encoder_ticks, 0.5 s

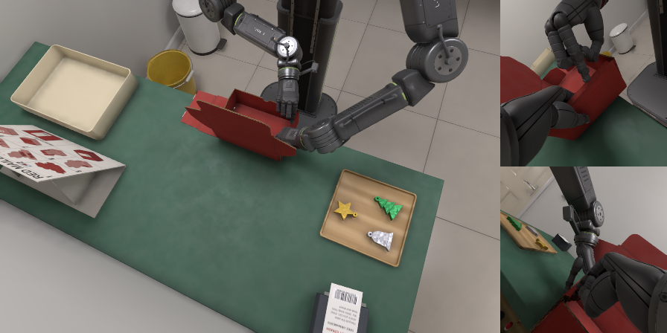R joints 4 11 -73 100 -60 -56 76, 351 110 83, 53 19 -83, 78 28 56, 0, tips 18 37 68, 14 43 105, 5 37 62, -9 34 56, -19 33 50. L joints 32 41 -62 88 85 -58 -71, 409 130 33, 0 0 -100, 13 99 0, 4, tips 13 -45 103, 19 -62 105, 3 -61 104, -10 -60 101, -23 -61 92. Torso joints 847. Base. Camera 778 244 869, -29 -22 -93, -40 91 -9
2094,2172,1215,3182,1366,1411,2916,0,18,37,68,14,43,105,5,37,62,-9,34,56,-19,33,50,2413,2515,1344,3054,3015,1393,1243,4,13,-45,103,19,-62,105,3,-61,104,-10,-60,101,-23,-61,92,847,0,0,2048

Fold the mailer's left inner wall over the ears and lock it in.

2096,2169,1217,3147,1356,1427,2942,0,18,37,67,15,37,104,5,36,62,-9,34,56,-19,33,51,2415,2514,1345,3051,3020,1389,1240,0,12,-59,96,18,-50,102,3,-56,102,-10,-57,100,-23,-61,92,846,0,0,2048
